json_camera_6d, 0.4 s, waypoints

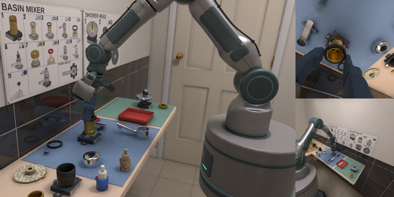R -235 74 938, -23 96 18, 6 20 -98, 55. Base. Camera 472, 7 -95 -30
{"arm": {"position": [-0.235, 0.074, 0.938], "rotation": [0.972, 0.211, 0.104, 0.062, 0.198, -0.978], "gripper": 0.055}, "base": [0.000, 0.000, 0.000]}

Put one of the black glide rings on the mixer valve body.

{"arm": {"position": [-0.237, 0.096, 0.945], "rotation": [0.972, 0.211, 0.104, 0.062, 0.198, -0.978], "gripper": 0.051}, "base": [0.000, 0.000, 0.000]}
